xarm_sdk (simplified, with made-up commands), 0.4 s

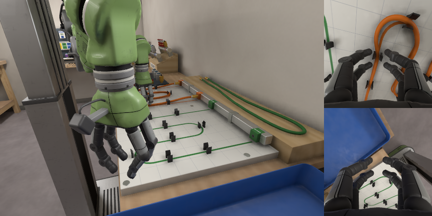R 149 -544 75, 0 0 -100, -81 58 0, 22, tips 18 -19 147, 18 19 147, -18 19 147, -18 -19 147. L 272 -36 -7, 0 0 -100, -21 98 0, 27, tips 19 22 146, 18 -21 146, -18 -21 147, -18 22 147. Base. Camera 150 -815 299, 24 89 -40, 96 -27 -3
right.set_servo_cartesian([149.2, -543.7, 75.1, 179.9, -0.3, -125.8])
right.set_gripper_position(148)
right.move_thumb(18.4, -19.3, 146.9)
right.move_index(18.4, 18.6, 146.5)
right.move_middle(-18.4, 18.7, 146.5)
right.move_ring(-18.4, -18.7, 146.5)
left.set_servo_cartesian([271.8, -35.6, -6.6, -179.8, 0.2, -168.2])
left.set_gripper_position(183)
left.move_thumb(18.7, 21.8, 146.2)
left.move_index(18.4, -21.4, 146.4)
left.move_middle(-18.4, -21.4, 146.6)
left.move_ring(-18.4, 22.1, 146.5)
base.move(0.0, 0.0, 0.0)

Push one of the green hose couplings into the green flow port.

right.set_servo_cartesian([257.1, -488.3, 70.5, 178.0, 2.7, -120.7])
right.move_index(18.4, 18.5, 146.6)
right.move_middle(-18.4, 18.5, 146.6)
right.move_ring(-18.4, -18.5, 146.6)
left.set_servo_cartesian([315.8, -13.2, 32.8, -179.8, 0.2, -157.1])
left.set_gripper_position(149)
left.move_thumb(18.7, 18.3, 145.6)
left.move_index(18.4, -17.9, 145.4)
left.move_middle(-18.4, -16.7, 145.4)
left.move_ring(-18.4, 17.1, 145.3)
base.move(0.1, 0.0, 0.0)
